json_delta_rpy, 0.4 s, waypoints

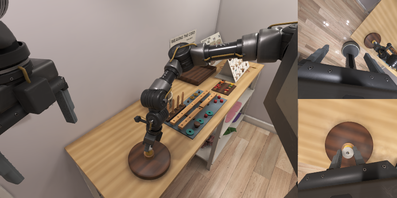R 545 -123 913, 25 -1 -97, -2 -100 0, 35. L 588 236 1352, 0 0 -100, 0 -100 0, 110. Camera 367 357 1552, 25 -78 -58, -96 -28 -5

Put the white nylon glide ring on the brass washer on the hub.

{"right": {"position": {"x": 0.2, "y": 0.0, "z": -4.2}, "rotation": {"roll": -0.1, "pitch": 0.0, "yaw": 0.0}, "grip": 0.00}, "left": {"position": {"x": 0.0, "y": -0.1, "z": 0.0}}}
